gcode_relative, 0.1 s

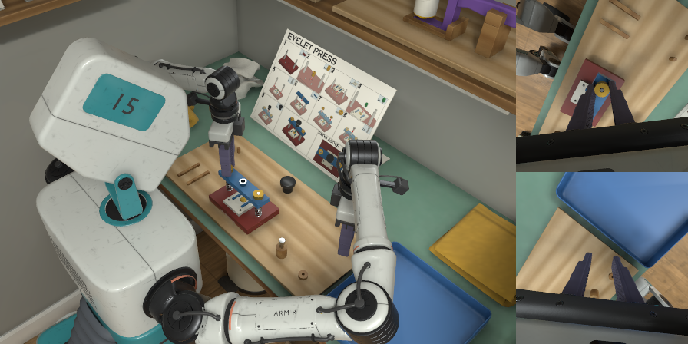R 440 -262 123, 0 1 -100, -87 -50 0, 38. L 397 106 118, 0 0 -100, 79 61 0, 26. Base. Camera -177 -689 1031, 47 55 -69, 76 -65 -1

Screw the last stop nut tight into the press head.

T2 G91 G1 X0.0 Y0.0 Z0.0 A0.0 B0.0 C0.2 S0.0
